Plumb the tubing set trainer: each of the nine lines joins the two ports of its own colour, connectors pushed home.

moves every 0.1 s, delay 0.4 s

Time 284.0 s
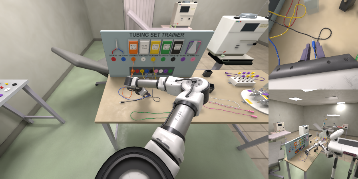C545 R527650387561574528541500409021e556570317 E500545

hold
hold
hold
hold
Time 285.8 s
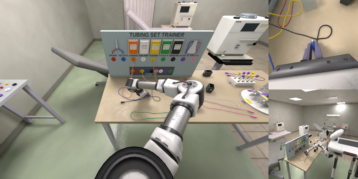C545 R529654388562574525537500407012e555575319 E500545

R463450489496483504500
R456453492497482503500
R451456499498482503500
R449459504498481503500
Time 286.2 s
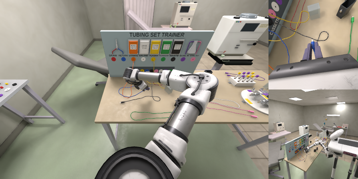C545 R523632386557577529547499412012e557563315 E500545

R447461509498481503500
R446462513499481502500
R446463517501482502500e475493516
R447464521502482501500e476504519
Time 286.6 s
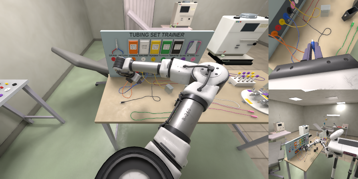C545 R506613384544581539567499426012e556552313 E500545

R451470530502481501500e473508521
R457479540503481500500
R475496550504482500500
R493513556504482500500
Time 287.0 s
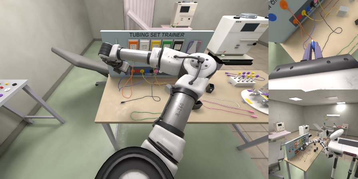C545 R481596391529582549586500449012e544548320 E500545

R509526559505482499500
R513531557506482499500
R512532552506484499500
R509530548505487499500
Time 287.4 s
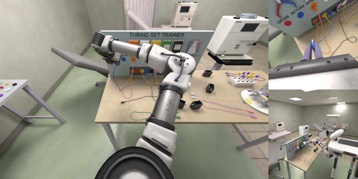C545 R470592406518580557595501469012e537550325 E500545

R505524543504492499500
R503516538502496499500
R501508529
R501504522
